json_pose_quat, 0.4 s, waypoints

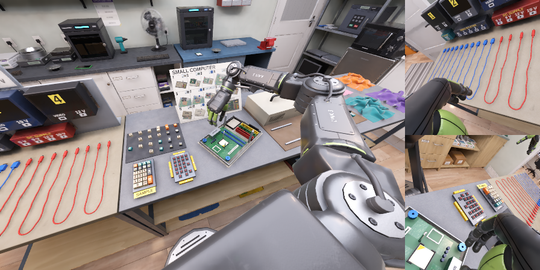R 478 -325 140, 0 0 -100, -27 96 0, 27, tips 15 26 124, 24 68 125, 6 68 125, -10 40 66, -21 39 59. L 349 469 220, 0 0 -100, -82 -57 0, 96, tips 15 12 123, 21 -106 124, 4 -106 125, -13 -107 122, -28 -104 102. Base. Head -28 48. Camera 92 -37 571, 59 -32 -74, -47 -88 0
{"right": {"position": [0.478, -0.325, 0.140], "rotation": [0.001, -0.138, 0.990, 0.001], "gripper": 0.027, "thumb": [0.015, 0.026, 0.124], "index": [0.024, 0.068, 0.125], "middle": [0.006, 0.068, 0.125], "ring": [-0.010, 0.040, 0.066], "little": [-0.021, 0.039, 0.059]}, "left": {"position": [0.349, 0.469, 0.220], "rotation": [0.002, 0.885, -0.465, -0.001], "gripper": 0.096, "thumb": [0.015, 0.012, 0.123], "index": [0.021, -0.106, 0.124], "middle": [0.004, -0.106, 0.125], "ring": [-0.013, -0.107, 0.122], "little": [-0.028, -0.104, 0.102]}, "base": [0.000, 0.000, 0.000], "head": [-0.490, 0.837]}

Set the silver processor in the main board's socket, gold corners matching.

{"right": {"position": [0.477, -0.322, 0.140], "rotation": [0.001, -0.138, 0.990, 0.000], "index": [0.024, 0.069, 0.125], "middle": [0.006, 0.068, 0.126]}, "left": {"position": [0.349, 0.474, 0.218]}, "base": [-0.003, -0.016, 0.000], "head": [-0.483, 0.837]}
